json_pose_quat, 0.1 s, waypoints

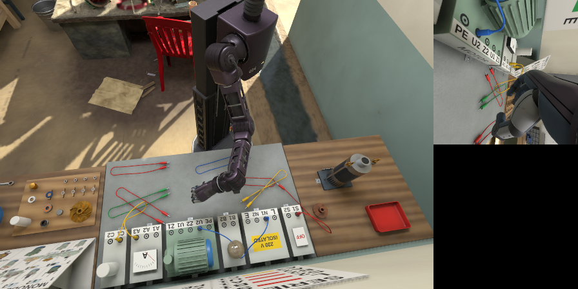R 281 -491 140, -67 -9 -74, 13 -99 0, 20, tips 13 16 90, 14 62 92, 5 37 62, -8 34 56, -18 33 51. Base. Camera 487 -615 1026, -31 34 -89, 69 72 3
{"arm": {"position": [0.281, -0.491, 0.140], "rotation": [0.024, 0.930, 0.062, -0.362], "gripper": 0.020, "thumb": [0.013, 0.016, 0.090], "index": [0.014, 0.062, 0.092], "middle": [0.005, 0.037, 0.062], "ring": [-0.008, 0.034, 0.056], "little": [-0.018, 0.033, 0.051]}, "base": [0.000, 0.000, 0.000]}

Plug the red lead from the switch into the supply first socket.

{"arm": {"rotation": [0.028, 0.929, 0.061, -0.363], "gripper": 0.021, "index": [0.013, 0.062, 0.092], "little": [-0.018, 0.032, 0.051]}, "base": [0.029, 0.041, 0.000]}
